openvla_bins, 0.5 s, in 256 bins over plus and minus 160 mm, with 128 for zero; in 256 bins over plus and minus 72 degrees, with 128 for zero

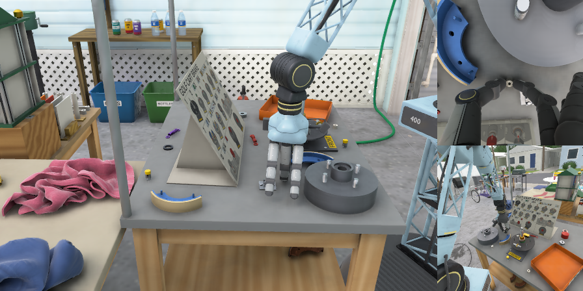R 180 71 1058, 1 90 44, -22 43 -87, 12, tips 0 -20 175, 30 123 159, 0 15 177, -30 121 160. Base. Camera 555, -1 -90 -44

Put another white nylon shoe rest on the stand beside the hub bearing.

136 92 125 128 142 135 0 128 128 128 128 122 133 128 128 128 128 119 134 128 128 128
